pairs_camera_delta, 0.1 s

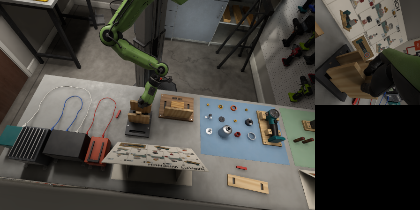R -88 -10 909, -58 36 74, -9 87 -49, 7, tips 16 34 124, 24 56 126, 6 55 125, -10 38 61. Base. Camera 940, 7 -47 -88

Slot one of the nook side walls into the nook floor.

position x=+9 y=-20 z=-30 rotation rx=-1.4 ry=-4.5 rz=-2.8 grip=-7 thumb thumb_x=+2 thumb_y=+17 thumb_z=-6 index index_x=-2 index_y=-8 index_z=-3 middle middle_x=-1 middle_y=-7 middle_z=-4 ring ring_x=+0 ring_y=+0 ring_z=+0
